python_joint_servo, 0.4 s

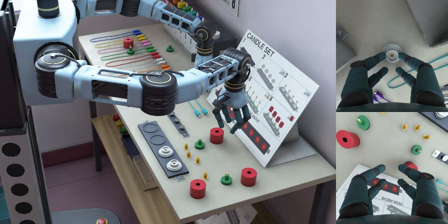R joints 88 28 -93 69 90 -86 -88, 575 -163 110, 0 0 -100, -63 77 0, 25, tips 19 -21 131, 19 21 131, -19 21 131, -19 -21 131. L joints 79 36 -95 67 -94 76 -81, 572 238 21, 0 0 -100, -41 -91 0, 24, tips 19 20 131, 19 -20 131, -19 -16 130, -19 16 130. Torso joints 676. Base. Camera 207 -1400 1015, 11 82 -56, 99 -14 0
right.servo_j([1.538, 0.490, -1.623, 1.204, 1.567, -1.498, -1.543])
right.gripper.move(0.025)
right.move_thumb(0.019, -0.021, 0.131)
right.move_index(0.019, 0.021, 0.131)
right.move_middle(-0.019, 0.021, 0.131)
right.move_ring(-0.019, -0.021, 0.131)
left.servo_j([1.377, 0.624, -1.650, 1.176, -1.646, 1.326, -1.421])
left.gripper.move(0.024)
left.move_thumb(0.019, 0.020, 0.131)
left.move_index(0.019, -0.020, 0.131)
left.move_middle(-0.019, -0.016, 0.130)
left.move_ring(-0.019, 0.016, 0.130)
torso.move(0.676)
base.move(0.000, 0.000, 0.000)

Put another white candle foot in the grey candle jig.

right.servo_j([1.538, 0.491, -1.623, 1.207, 1.567, -1.498, -1.542])
right.gripper.move(0.026)
left.servo_j([1.447, 0.659, -1.626, 1.245, -1.624, 1.409, -1.395])
left.gripper.move(0.008)
left.move_thumb(0.019, 0.011, 0.128)
left.move_index(0.019, -0.006, 0.127)
left.move_middle(-0.019, -0.007, 0.126)
left.move_ring(-0.019, 0.007, 0.126)
